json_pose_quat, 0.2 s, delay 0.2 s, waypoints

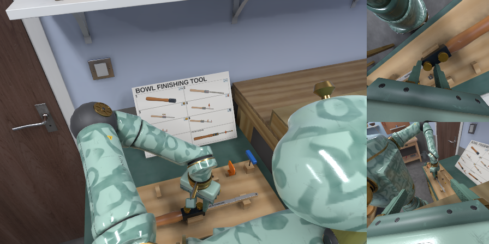R 310 -270 1268, 1 91 -40, 100 1 4, 110. L 371 131 944, 0 0 -100, 58 81 0, 31. Base. Camera -77 180 1664, 77 -2 -64, -5 -100 -3
{"right": {"position": [0.310, -0.270, 1.268], "rotation": [0.376, -0.583, -0.602, -0.396], "gripper": 0.110}, "left": {"position": [0.371, 0.131, 0.944], "rotation": [0.001, 0.306, 0.952, -0.001], "gripper": 0.031}, "base": [0.000, 0.000, 0.000]}

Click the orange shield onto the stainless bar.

{"right": {"position": [0.309, -0.269, 1.269], "rotation": [0.376, -0.582, -0.602, -0.397]}, "left": {"position": [0.371, 0.131, 0.952], "rotation": [0.002, 0.304, 0.953, 0.001]}, "base": [0.000, -0.001, 0.000]}
